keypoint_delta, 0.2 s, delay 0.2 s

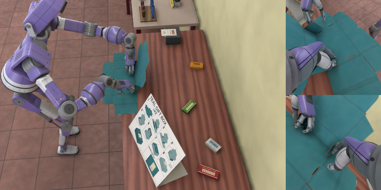R -138 1569 1266, 10 99 9, 92 -12 37, 40, tips 15 19 124, 21 74 125, 4 75 125, -12 75 122. L -139 1584 1507, -13 94 30, -9 -32 94, 19, tips 18 -53 118, 22 -71 129, 5 -102 124, -13 -107 121. Base. Camera 2399, -1 79 62, 100 2 0

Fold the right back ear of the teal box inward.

R505509545528502497515494499t500499500i500500500m500500500 L500512500496501493493494522t500493496i500506500m499496501r500500500
